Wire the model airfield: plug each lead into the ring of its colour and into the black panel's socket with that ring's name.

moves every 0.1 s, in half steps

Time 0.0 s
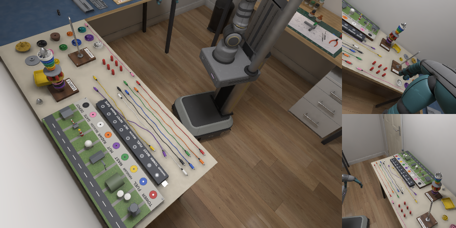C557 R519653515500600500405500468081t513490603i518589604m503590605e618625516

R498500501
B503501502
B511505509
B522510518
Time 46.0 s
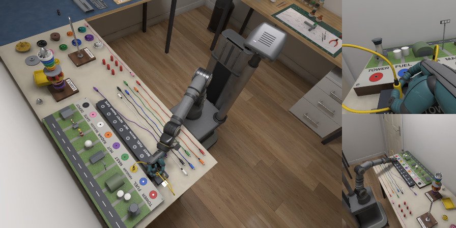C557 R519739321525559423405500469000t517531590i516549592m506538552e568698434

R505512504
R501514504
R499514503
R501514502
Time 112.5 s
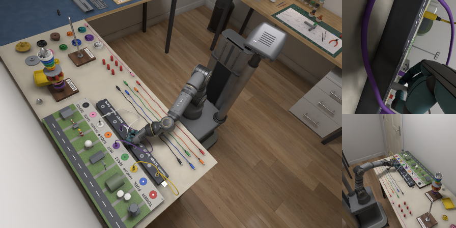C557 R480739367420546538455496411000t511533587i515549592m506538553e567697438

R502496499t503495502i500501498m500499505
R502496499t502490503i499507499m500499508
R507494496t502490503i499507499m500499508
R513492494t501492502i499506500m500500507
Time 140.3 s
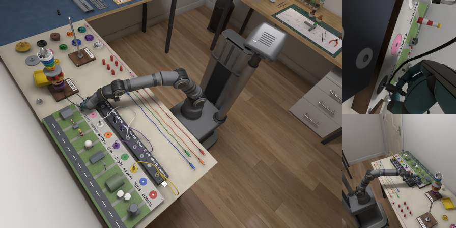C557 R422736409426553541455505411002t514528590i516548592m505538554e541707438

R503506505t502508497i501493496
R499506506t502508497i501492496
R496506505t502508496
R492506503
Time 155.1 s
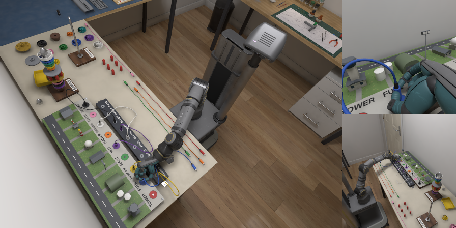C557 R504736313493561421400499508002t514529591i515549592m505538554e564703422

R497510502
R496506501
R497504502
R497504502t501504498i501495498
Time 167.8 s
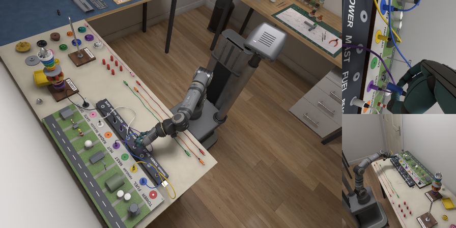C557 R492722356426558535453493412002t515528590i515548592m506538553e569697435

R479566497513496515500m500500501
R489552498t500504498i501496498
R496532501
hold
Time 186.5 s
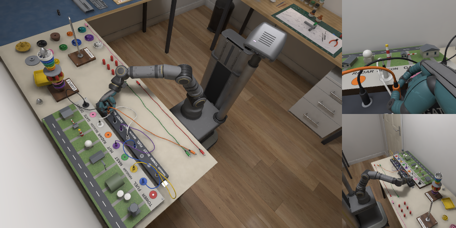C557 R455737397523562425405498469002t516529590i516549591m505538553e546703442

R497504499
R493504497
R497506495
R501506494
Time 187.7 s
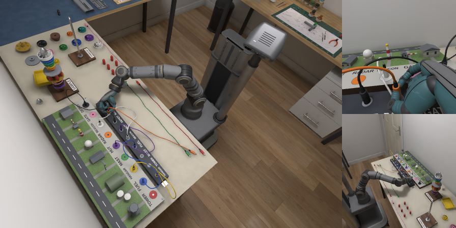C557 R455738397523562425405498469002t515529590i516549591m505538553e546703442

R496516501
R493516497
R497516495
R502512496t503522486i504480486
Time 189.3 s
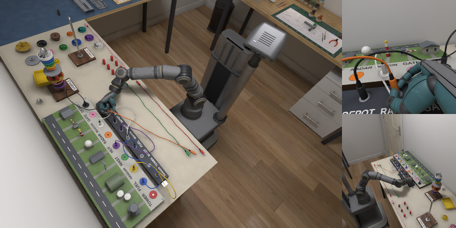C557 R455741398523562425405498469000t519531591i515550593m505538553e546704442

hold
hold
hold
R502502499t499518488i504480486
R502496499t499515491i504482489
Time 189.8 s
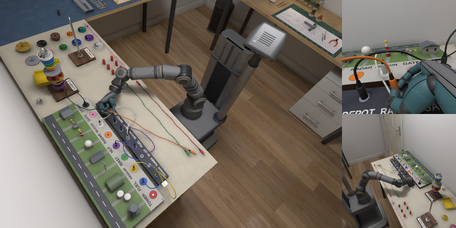C557 R455741398523562425405498469000t519531591i515550593m505538553e546704442

R502490499t498514492i503484490
R502484499t498512493i503485491
R502480499i503486492
R500480500t499511493i502487492
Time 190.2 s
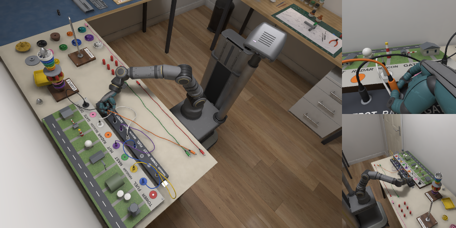C557 R455739397523562425405499469001t517530591i515549593m505538553e546703442

Rt499508496i502490495
Rt499505497i501493496
R500498500
hold
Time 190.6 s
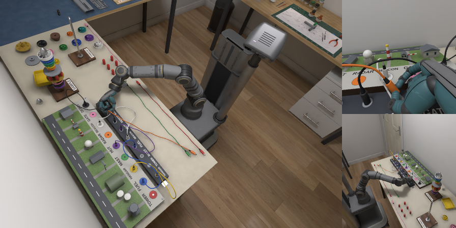C557 R455737397523562425405499469001t515529591i516549593m505538553e546703442

Ri500494497m500500501
hold
hold
hold
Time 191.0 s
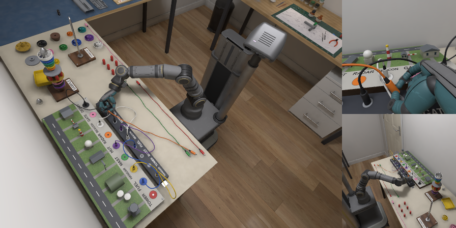C557 R455737397523562425405499469001t515529591i516549593m505538554e546703442

R497504499488500496500
R496506498477500491500
R496510498469500487500
R496510498468500488500
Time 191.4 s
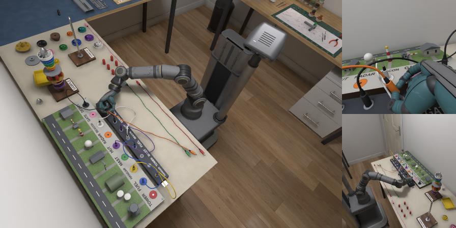C557 R455737397525555421405499469001t515529591i516549593m505538554e544704443

R498508497
R497508499488500496500
R500506500
R498510501
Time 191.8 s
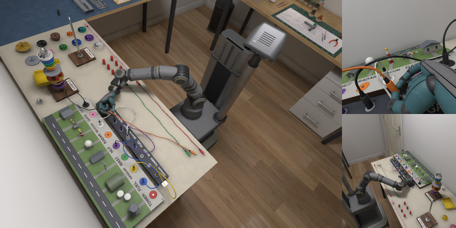C557 R454739397528544414405499469001t515529591i516549593m505538554e542705443

R498508501
R497508499
R497506499
R497504502
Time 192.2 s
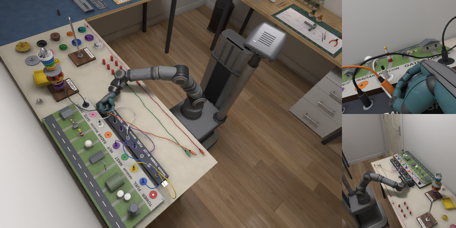C557 R454740397528544414405499469000t515534589i516544590m505538554e542706443

R499502506t500502499i500498499
R502502506t499499502i499500502m500499509
Rt499502502i500497501
Rt499503501
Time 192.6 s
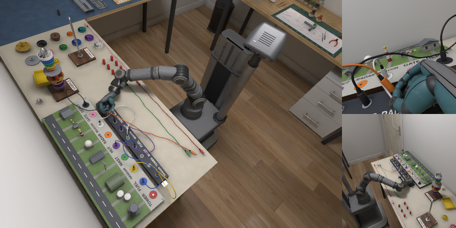C557 R454740397528544414405499469000t515533590i516544592m506536560e542706443

Rt500504500i501495499
Rt500505499i501495498
Rt500505499
Rt500506499
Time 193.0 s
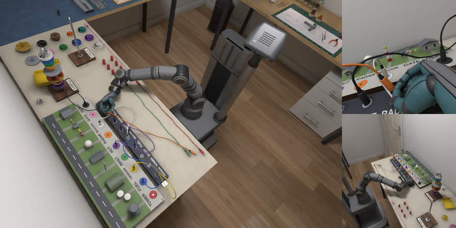C557 R454740398527544414405499469000t514535592i516543593m505536562e542705443

hold
Rt501504497i501496497
Rt501508494i501492494m500500498
Rt502511492i502489492m500500497
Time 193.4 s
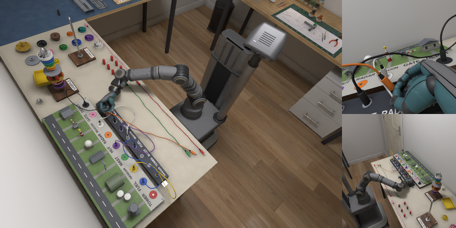C557 R454740398527544414405499469000t515535592i517543592m505536562e542705443

Rt501511494i501490493
Rt502510494m500500497
Rt502510494m500500497
hold
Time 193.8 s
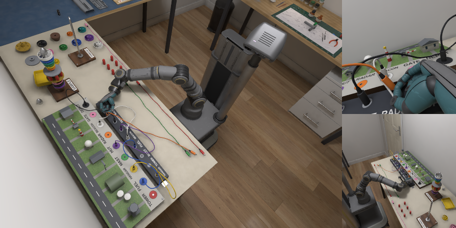C557 R454740397528544414405499469000t514536591i516542592m505537558e542705443

Rm500500497
hold
Rm500500497
hold
Rm500501498
hold
Rm500501499
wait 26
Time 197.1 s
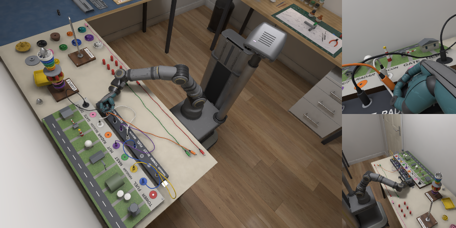C557 R454740397528544414405499469000t514536591i516542592m505538553e542706443

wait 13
R498496501t502509495i501492494
R498494504501500502500t501500498i500500498m500499503
R498490504511500505500t500490499i498511499m500498506
R498488501521500510500t500486500i497515500m500500506
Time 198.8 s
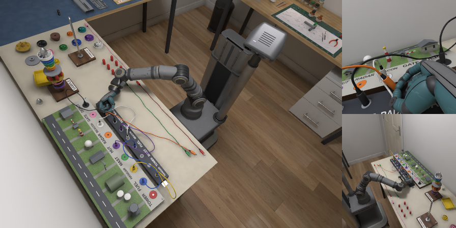C557 R454740398527547416405499469000t514531590i516548591m505536557e542705443

R499488498531502513500m500500505
R499488496533502516500m500500504
R499488496533502516500t500497500
R498490494534500515500m500500502
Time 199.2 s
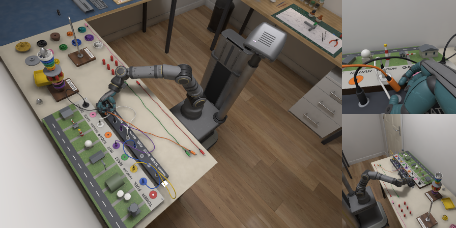C557 R454738398521565427405496470013t514522591i514558592m505536562e546704442

R497490495533502514500
R497490495533502514500
R498488494532502515500
R498488494533502516500
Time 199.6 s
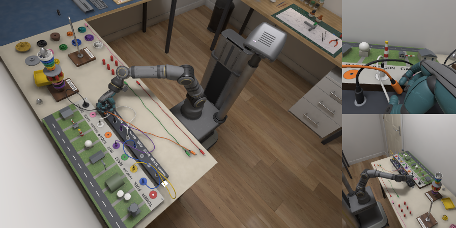C557 R453737397514580441405494470013t514521591i514558592m505537562e548702441

R498490494534502515500
R498490494532500515500
R498492497521500510500
R499496498511500505500
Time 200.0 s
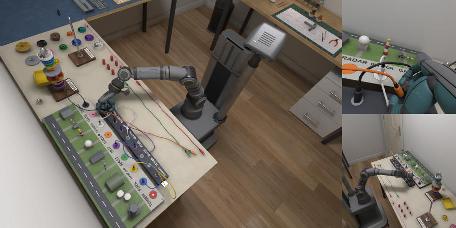C557 R453736397507589455405492469013t514521591i514558592m505537562e550702439

hold
hold
hold
hold
hold
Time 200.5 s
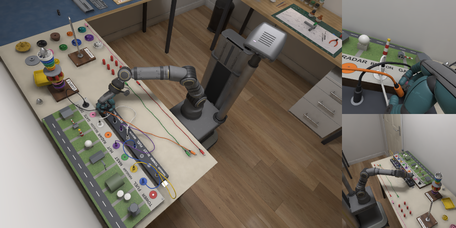C557 R453736397507590456405492469013t514521591i514558592m505537562e551702438

R500502500
hold
hold
hold
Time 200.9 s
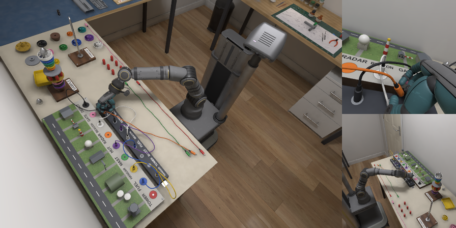C557 R453736397507590456405492469013t514521591i514558592m505537562e551702439

R496502498505496511500t500503500i500497500
R492504496511494524500t501505500i501495500
R489506495513490534500i501495500
R489506495515490536500t500503500i500495500
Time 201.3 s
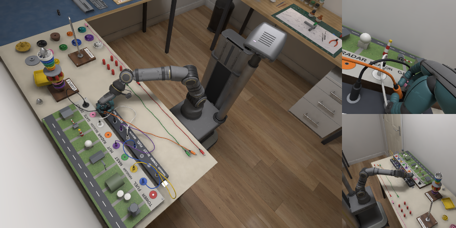C557 R451737397496592461409481464007t515526591i515553592m505537562e553701439

R491504497513492530500i500495500
R493504497510494522500t500501500i501495500
Rt500502500i501495500
Rt500503500i501495500
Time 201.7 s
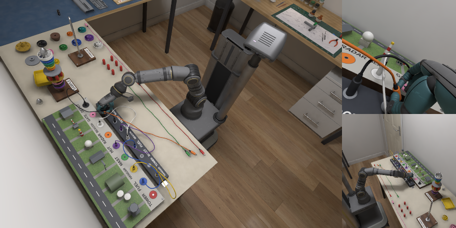C557 R450738396486593466413472460003t515527591i516548592m505537562e555700440

Rt500501499i500497499
Rt501505497i501494496m500500498
Rt501508496i502491495m500500497
hold
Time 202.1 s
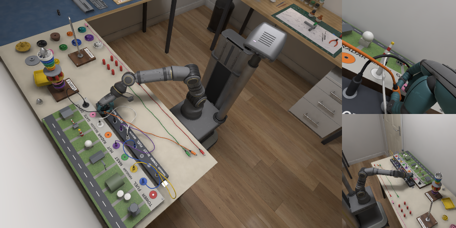C557 R450738396485593466413472460002t515527590i516547592m505537561e555700440

Ri501492496m500500497
Rm500500497
hold
Rt501508497m500500497
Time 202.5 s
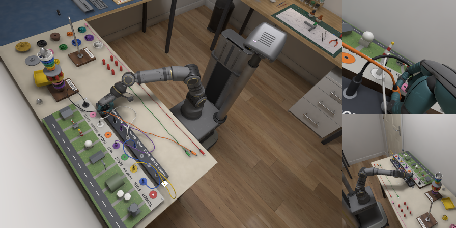C557 R450738396486593466413472460002t514527590i517547593m505537557e555700440

R500498500497500499500t501509497i500491495
R501494502489500491500t501509496i500490494m500500498
R502492503481500482500t502510496m500500498
R503490505475502473500
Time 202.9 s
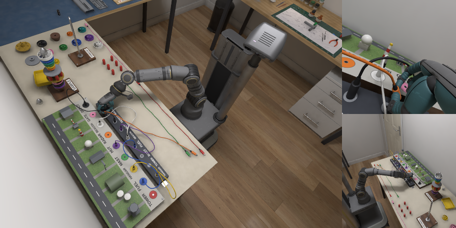C557 R450737396492591460411475462001t514528591i518547593m505537554e554700440

R503488505471502471500
R505488504470502470500m500501499
R503488505470500470500
R505490504470500470500
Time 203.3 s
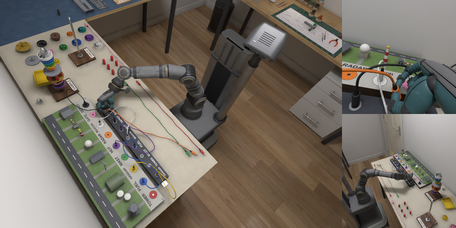C557 R451735397505584446407484466002t514528591i518547593m505538553e550702441

R505492504470500470500
R505496504468500471500
R505500504468502471500
R503500505471502471500
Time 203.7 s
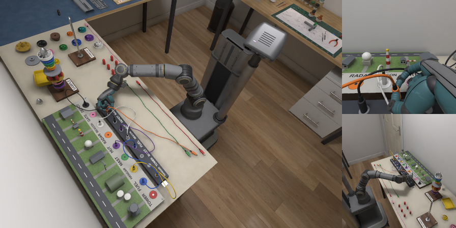C557 R453733397519570431405494469002t514528591i518547593m505538553e546703442

R505502504472502473500
R504500502481500482500
hold
hold
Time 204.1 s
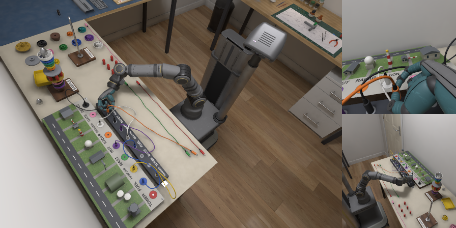C557 R454733397526557422405502469002t514528591i518547593m505538553e544704443

R498500501
hold
hold
hold
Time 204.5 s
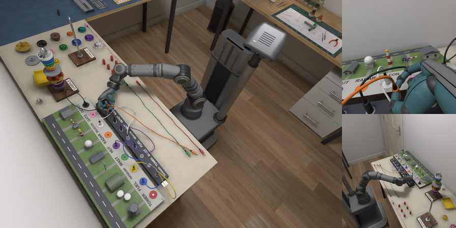C557 R454733397526557422405502469002t514528591i518547593m505538553e544704443

hold
hold
hold
hold
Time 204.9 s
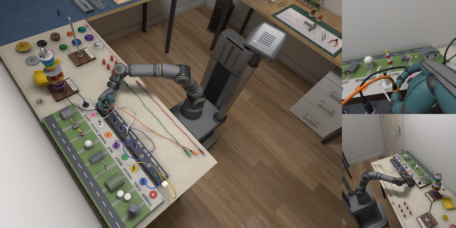C557 R454733397526557422405502469002t514528591i518547593m505538553e544704443

R500504500503500498500
R500508500505500497500
R501512502505500497500
R501512502503500498500
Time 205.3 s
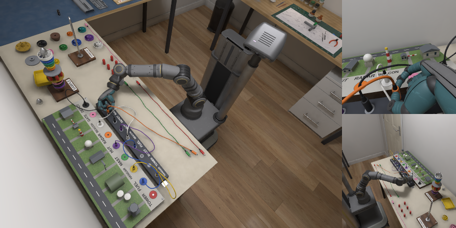C557 R454735397527559424405504469002t514528591i518547593m505538553e544704443

R500512500
R499510498502500499500
R499508498
R499506498
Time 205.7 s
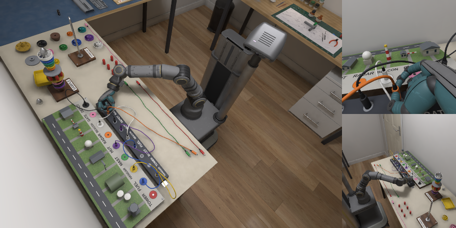C557 R454736397527559424405505469002t514528591i518547593m505538553e544705442

R497504499
R498506501
R499506503
R502506503
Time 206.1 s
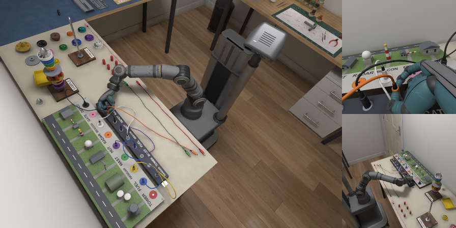C557 R454737397527559424405505469002t515528591i518547593m505538553e544705442

R503506501
R503506498
R501506497
R498508497
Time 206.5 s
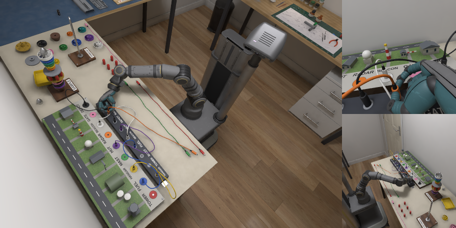C557 R454737397527559424405505469002t515528591i518547593m505538553e544704443

hold
hold
hold
R500506500
Rt500511495
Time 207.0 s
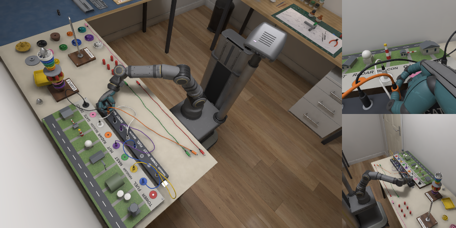C557 R454737397527559424405505469002t515528591i518547593m505538553e544705442

R503506501
R503506501
R503506501
R499508503
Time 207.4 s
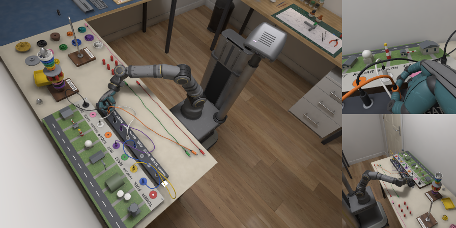C557 R455737398527559424405505469002t514528590i518547593m505538553e544704443

R498508501
hold
R498508497
hold
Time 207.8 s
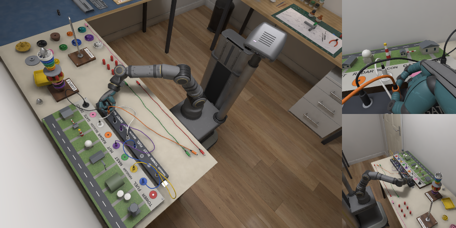C557 R455737398527559424405505469002t514528590i518547593m505538553e544704443

hold
hold
R502508499t502515492i501485489
R503510498t503520488i502481485
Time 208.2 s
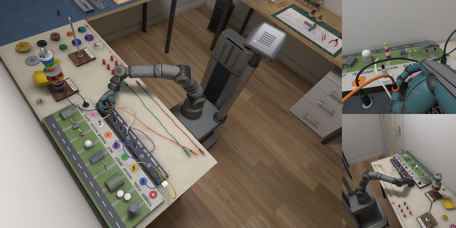C557 R455737398527559424405505469002t514528590i518547593m505538553e544704443

R502512499i502480484
R498514501i504479484
R496514501
R494514499
